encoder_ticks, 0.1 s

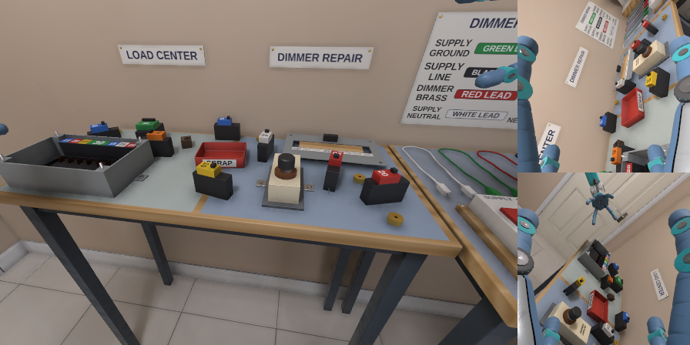R joints 19 54 -3 107 136 -70 25, 403 -236 1165, 3 100 -7, 100 -3 4, 126, tips 0 -73 123, 72 0 123, 0 72 123, -72 0 123. L joints 26 83 -44 93 1 59 145, 446 339 1093, 29 -95 -7, -93 -26 -25, 126, tips 0 73 123, 73 0 123, 0 -73 123, -73 0 123. Torso joints 519. Base. Head -1 32. Camera 167 -1 1134, 85 -2 -53, -2 -100 0
2265,2663,2017,3260,3598,1253,2334,126,0,-73,123,72,0,123,0,72,123,-72,0,123,2344,2996,1551,3103,2062,2719,3702,126,0,73,123,73,0,123,0,-73,123,-73,0,123,519,0,0,2048,2036,2413

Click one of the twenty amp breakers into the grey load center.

2267,2663,2017,3256,3599,1250,2333,126,0,-73,123,72,0,123,0,72,123,-72,0,123,2349,2992,1549,3099,2059,2719,3706,126,0,73,123,73,0,123,0,-73,123,-73,0,123,519,-2,2,2006,2036,2413
